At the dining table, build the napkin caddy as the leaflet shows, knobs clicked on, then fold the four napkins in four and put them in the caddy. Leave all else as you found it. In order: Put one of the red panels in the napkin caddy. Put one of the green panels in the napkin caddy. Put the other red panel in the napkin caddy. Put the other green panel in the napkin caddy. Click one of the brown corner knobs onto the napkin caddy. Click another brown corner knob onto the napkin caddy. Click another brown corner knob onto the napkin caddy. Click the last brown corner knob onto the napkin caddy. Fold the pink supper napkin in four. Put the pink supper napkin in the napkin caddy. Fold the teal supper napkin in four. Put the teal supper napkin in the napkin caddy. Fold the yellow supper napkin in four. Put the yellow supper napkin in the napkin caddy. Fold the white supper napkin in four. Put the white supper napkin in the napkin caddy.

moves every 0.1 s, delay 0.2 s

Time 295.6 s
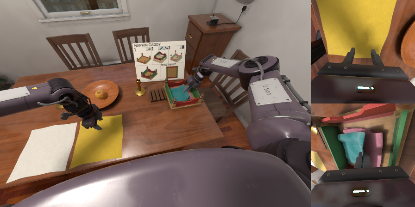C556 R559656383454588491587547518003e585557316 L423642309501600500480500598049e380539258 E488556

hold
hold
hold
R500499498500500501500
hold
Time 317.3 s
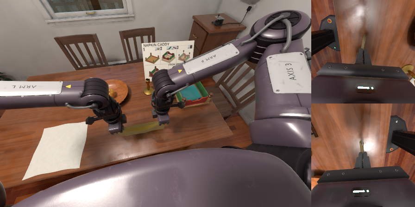C556 R509634310500600500520500402002e574531319 L457634300500600500480500598002e394536277 E488556

hold
hold
R500500501 L499500501499500500500
R500501504499500500500 L499502504
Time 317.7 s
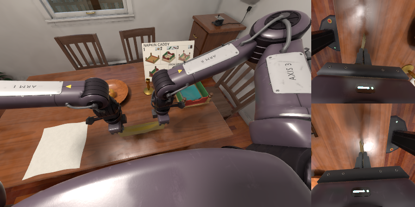C556 R509634310500600500520500402002e574531319 L458634300500600500480500598002e394536277 E488556

R499504508498500499500 L498504508498500500500
R498506511497501499500 L498506511498500499500
R498507513497501499500 L497507513497500499500
R498507513497500500500 L497508512497500499500
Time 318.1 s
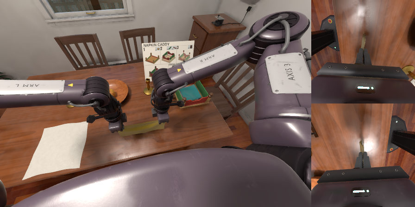C556 R509635313501600498520498402002e573532319 L457635303500600498480502598002e395537278 E488556

R498507512497500500500 L497508512497500500500
R498508512496500499500 L497508512496500500500
R498509512496500499500 L497509512496500499500
R498510512496500499500 L498510511496500499500
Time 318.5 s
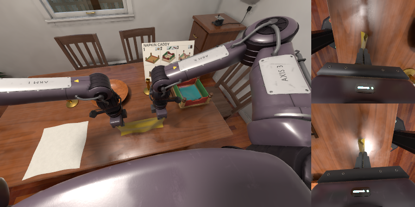C556 R507639319501600492520492402002e571535320 L456639309502600492480508598002e397539281 E488556

R498510512496500499500 L498510511496500499500
R498510511496500499500 L497510511496500499500
R498510510496500499500 L497510511495500499500
R498510510496500499500 L498510510495500500500
